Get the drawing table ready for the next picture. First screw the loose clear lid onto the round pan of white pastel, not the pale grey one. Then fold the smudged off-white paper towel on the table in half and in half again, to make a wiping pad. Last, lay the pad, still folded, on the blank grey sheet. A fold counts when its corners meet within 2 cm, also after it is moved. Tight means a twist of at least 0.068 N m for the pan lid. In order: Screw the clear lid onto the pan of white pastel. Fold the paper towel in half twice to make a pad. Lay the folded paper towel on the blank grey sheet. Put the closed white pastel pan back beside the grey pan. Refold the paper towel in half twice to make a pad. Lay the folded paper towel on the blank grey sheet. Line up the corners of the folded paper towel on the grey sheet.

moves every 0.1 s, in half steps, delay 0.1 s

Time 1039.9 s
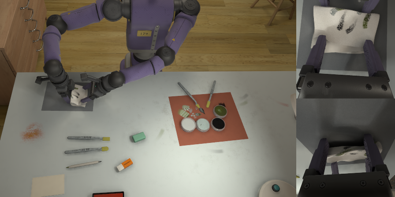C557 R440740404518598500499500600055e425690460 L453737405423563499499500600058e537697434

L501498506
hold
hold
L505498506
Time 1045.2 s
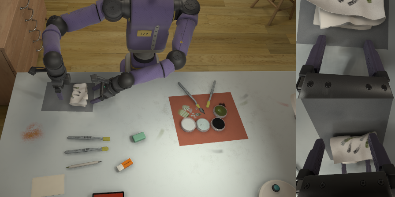C557 R435726402502600500499500600068e426688457 L463738405423564499499500600059e550698430

R530496507500502480500 L500496502500500504492
R537496509500502472500 L500498502500500504500
R541496510501502468500
R543498510501502468500 L502500504
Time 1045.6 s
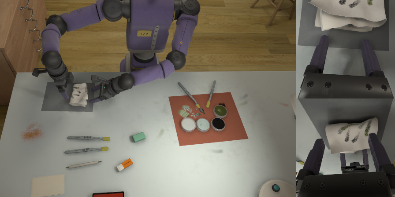C557 R442726403521598500500500600068e426688458 L462738405421562499499500600051e549699430

R537508509500500476500
R532518507499500484500
R524524504 L502498502500500500497
R518528506 L502498504500500500490
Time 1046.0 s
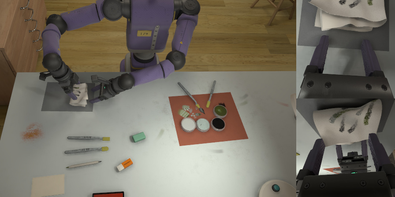C557 R449730404534594500500500600068e425689460 L462738405421562499499500600051e549699431

R514528505 L502498504500500502490
R512526505 L504498504500500500497
R510522503500500500497 L504498504500500500490
R508518503e502502496 L502498504500500500497
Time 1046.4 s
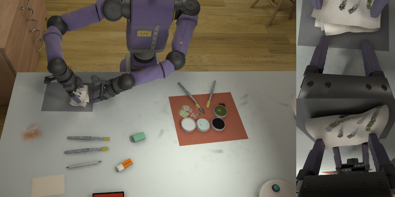C557 R452736404534594500500500600068e426691460 L462738405421562499499500600048e549699431

R510514503e503502494
R512508503e505508492 L502498504500500500509
R516504503e504510494
R518500504e504510494
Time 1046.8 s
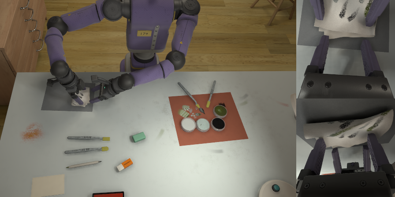C557 R454738404534594500500500600065e426691459 L462738405421562499499500600050e549699431

R518500504
R518500504
R514498503
R510498503
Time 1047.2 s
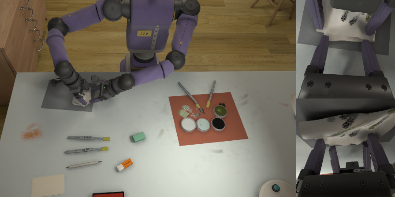C557 R457738404534594500500500600065e426692459 L462738405421562499499500600050e549699431

hold
hold
hold
R502500502502500500500
R500502502504500500500 L504496504
